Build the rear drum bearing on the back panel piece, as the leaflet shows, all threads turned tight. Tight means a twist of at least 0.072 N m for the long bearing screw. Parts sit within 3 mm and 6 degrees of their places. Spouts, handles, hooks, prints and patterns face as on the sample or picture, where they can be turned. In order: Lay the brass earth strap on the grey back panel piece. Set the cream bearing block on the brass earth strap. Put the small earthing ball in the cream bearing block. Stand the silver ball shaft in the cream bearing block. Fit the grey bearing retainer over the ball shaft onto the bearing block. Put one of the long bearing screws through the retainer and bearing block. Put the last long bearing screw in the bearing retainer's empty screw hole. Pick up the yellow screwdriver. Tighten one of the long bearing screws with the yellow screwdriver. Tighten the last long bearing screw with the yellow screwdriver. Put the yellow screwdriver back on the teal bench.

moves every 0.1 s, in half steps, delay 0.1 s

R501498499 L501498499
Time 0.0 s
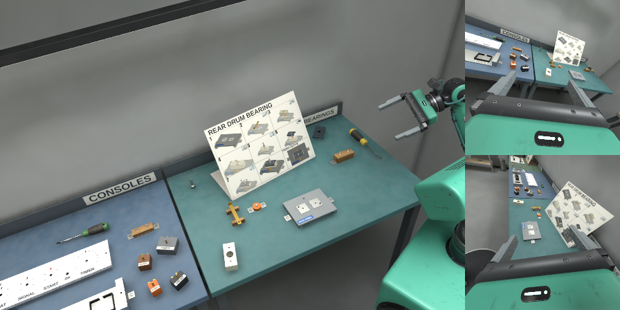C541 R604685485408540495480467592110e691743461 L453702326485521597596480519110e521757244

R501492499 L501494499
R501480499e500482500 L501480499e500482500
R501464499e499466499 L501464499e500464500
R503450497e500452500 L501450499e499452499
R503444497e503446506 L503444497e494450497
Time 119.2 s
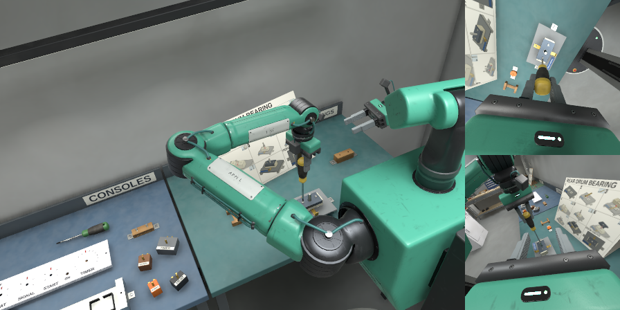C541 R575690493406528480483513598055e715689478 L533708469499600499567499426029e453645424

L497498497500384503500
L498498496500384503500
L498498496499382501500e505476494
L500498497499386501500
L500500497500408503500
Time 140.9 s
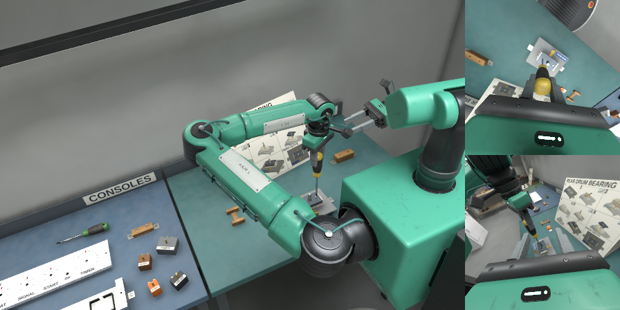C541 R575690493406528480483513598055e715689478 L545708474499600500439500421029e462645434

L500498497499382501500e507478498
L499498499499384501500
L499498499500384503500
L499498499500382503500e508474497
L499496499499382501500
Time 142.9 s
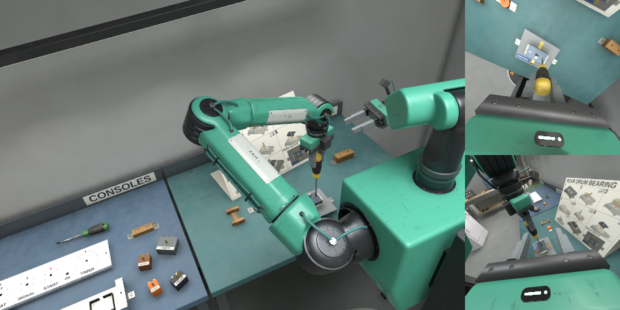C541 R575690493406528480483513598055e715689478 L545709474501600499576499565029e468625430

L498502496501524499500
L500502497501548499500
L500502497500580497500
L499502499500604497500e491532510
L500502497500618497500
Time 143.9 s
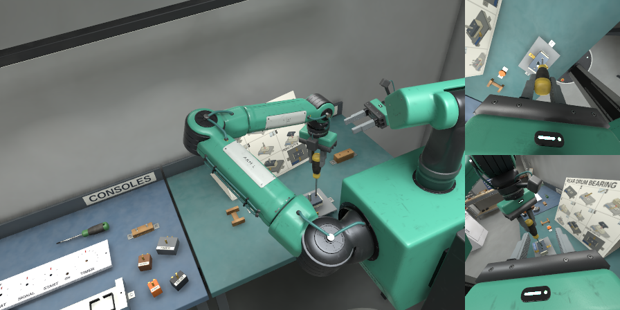C541 R575690493406528480483513598055e715689478 L545709474499600499572499431029e465636433

L500502494501622496500
L498502496501622496500e492528503
L498502496500622497500
L500502497500622497500
L500502494500622497500e493526502
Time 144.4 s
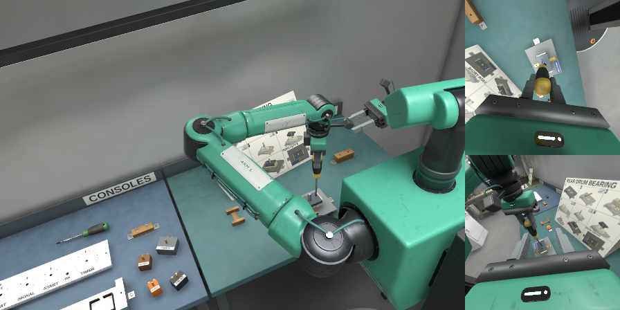C541 R575690493406528480483513598055e715689478 L545709474498600500473500404029e463642434

L498502496500622497500
L498502496500620497500
L498502496500620497500e492526500
L498502496500622497500
L498502496501622499500
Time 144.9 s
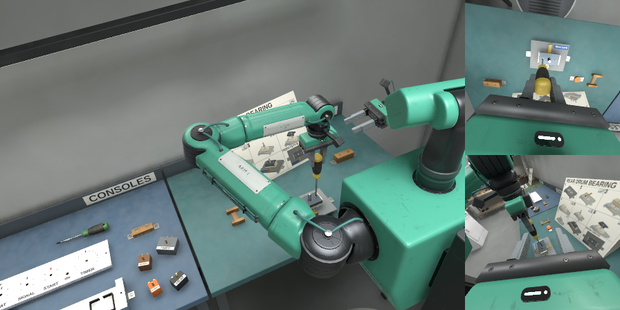C541 R575690493406528480483513598055e715689478 L545710474500600501403500477029e462648434

L498502496501622499500e494522500
L498502496500618497500
L498502496500596497500
L498500496501568499500
L498494496500534500500
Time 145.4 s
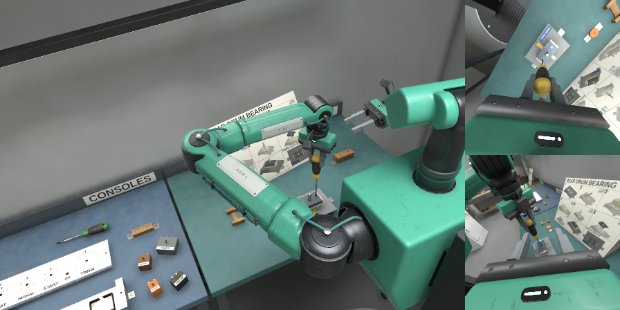C541 R575690493406528480483513598055e715689478 L545710474501600502425500566029e460653434

L498488496500504500500
L500486497500470500500e501486499
L500492497500442500500e506482500
L500496497499414501500e503484500
L500498497499394501500
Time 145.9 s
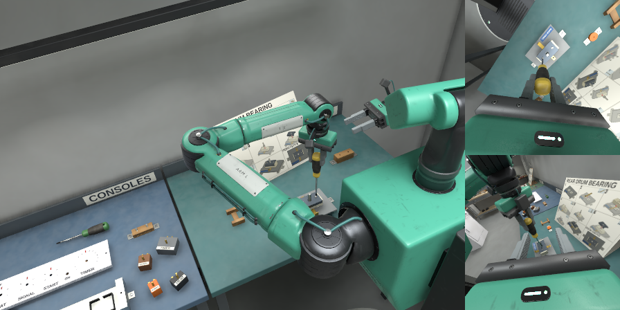C541 R575690493406528480483513598055e715689478 L545708473501600502413500550029e461651433

L500498497499386501500
L500498497499384501500e507480501
L500498497499382501500
L500498497499382501500
L500498497500384500500e506476497
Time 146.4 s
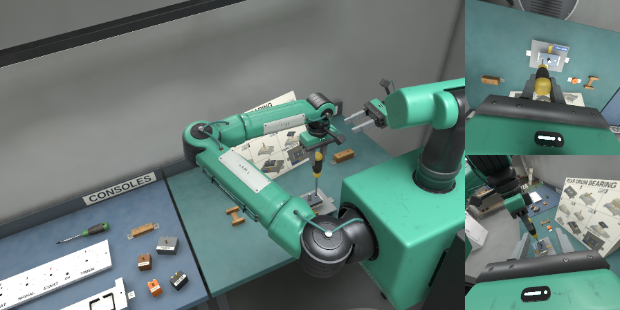C541 R575690493406528480483513598055e715689478 L545708473499600501413500451029e462646434

L499498499499384501500
L500498497499382501500
L499498499500382503500
L499498499500382503500e506478497
L499498499499384501500
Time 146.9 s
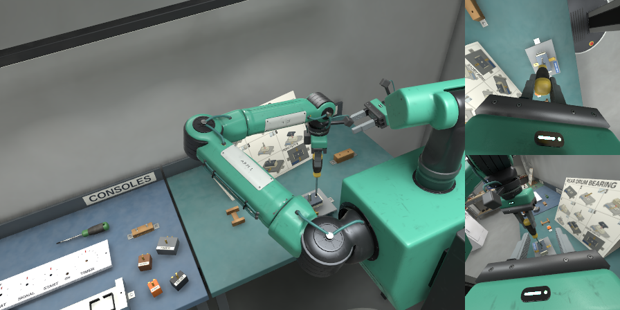C541 R575690493406528480483513598055e715689478 L545708474499600499498499400029e464640433

L500496497499384501500
L498498496499382501500e507474495
L498498496500382503500
L497498497500384503500
L498498496499384501500e510472492
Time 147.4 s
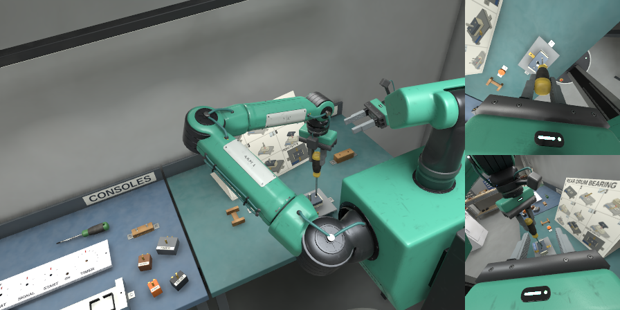C541 R575690493406528480483513598055e715689478 L545708474500600498586499449029e465634432

L499498499499382501500
L497498497500382503500
L498498496500388503500
L498500496500408500500
L498500496500432500500
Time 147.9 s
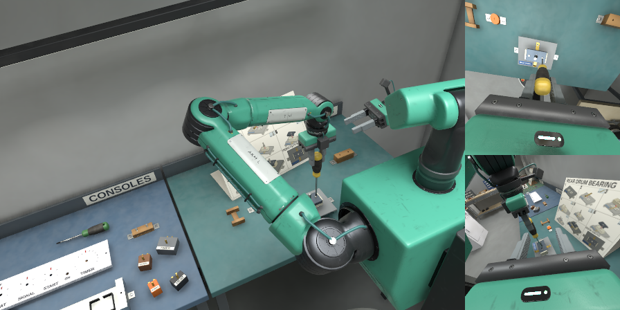C541 R575690493406528480483513598055e715689478 L545708474501600499588499547029e468626430

L499506499500464500500e509490502
L499510499
L500508497500498500500
hold
hold
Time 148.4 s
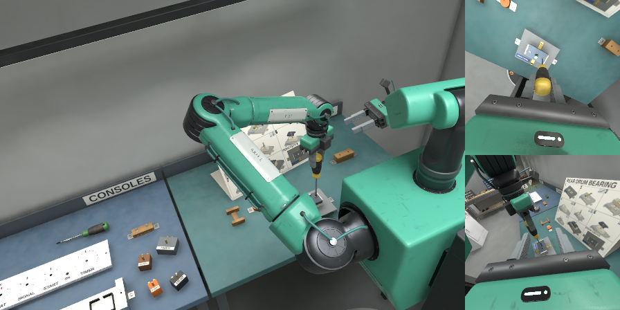C541 R575690493406528480483513598055e715689478 L545709474502600499575499566029e469623429

hold
L500502497500524500500
L500502497501550499500
L500502497500582497500
L499502499500604497500
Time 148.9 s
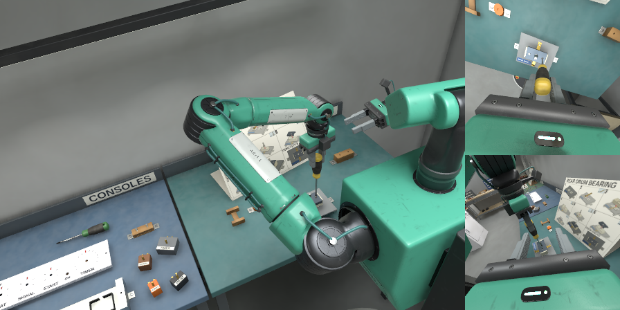C541 R575690493406528480483513598055e715689478 L545709474501600499588500547029e469625430

L500502497501618496500e488534508
L498502496501622496500
L501502496503622497500
L500502497501622496500
L500502497500622497500e490534508
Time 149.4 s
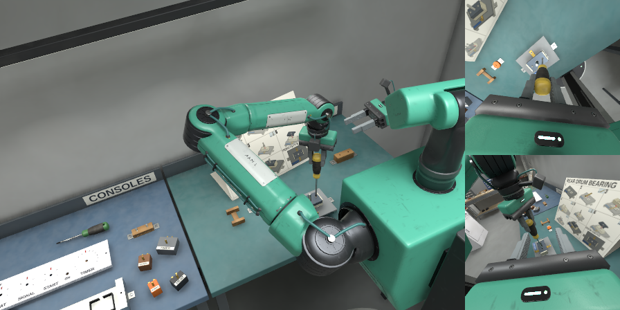C541 R575690493406528480483513598055e715689478 L545710474499600499585500448029e466632432

L498502496501622496500
L500502494501622496500
L500502494501620496500e493528505
L501502496500620497500
L500502494500622497500
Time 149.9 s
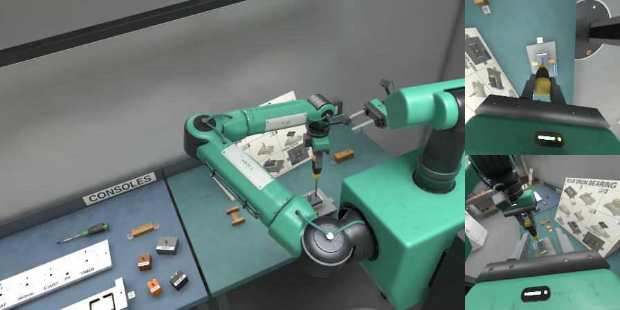C541 R575690493406528480483513598055e715689478 L545710474499600500496500400029e464640433

L498502496500622497500e490528502
L498502496500622497500
L498502496500622497500
L498502496500622497500e492526500
L498502496500622497500
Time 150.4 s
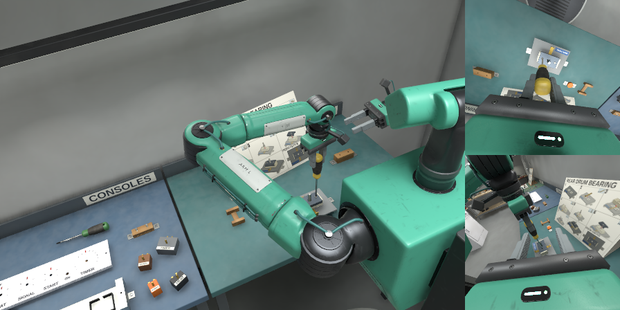C541 R575690493406528480483513598055e715689478 L545710474499600501410500456029e462645434

L498502496500622497500
L498502496500622497500e494524500
L498502496500618497500
L498502496501596499500
L498500496501568499500
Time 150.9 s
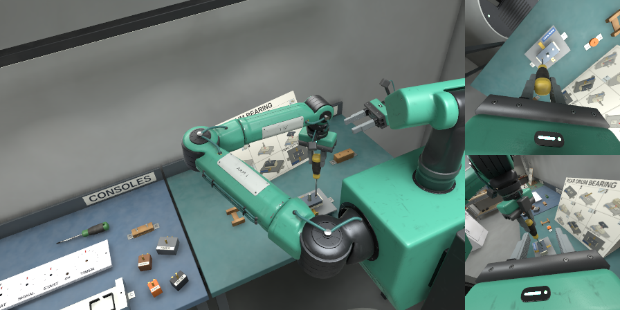C541 R575690493406528480483513598055e715689478 L545710474501600501417500556029e461650434

L498494496
L498488496500504500500
L498488496500470500500
L500492497500442500500e501484499
L500496497499414501500e501480499
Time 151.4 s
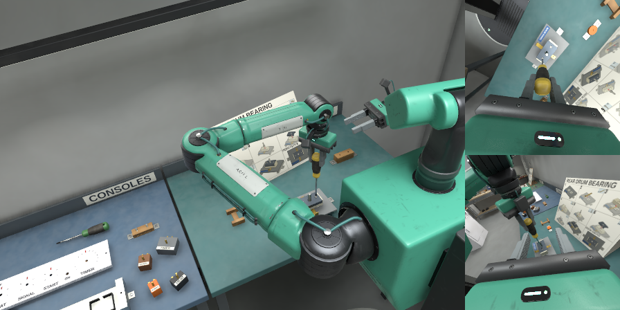C541 R575690493406528480483513598055e715689478 L545708473501600502421500561029e460651434

L500496497499394501500
L500498497499386501500
L500498497499384501500e506478500
L500498497499382501500
L500498497499382501500
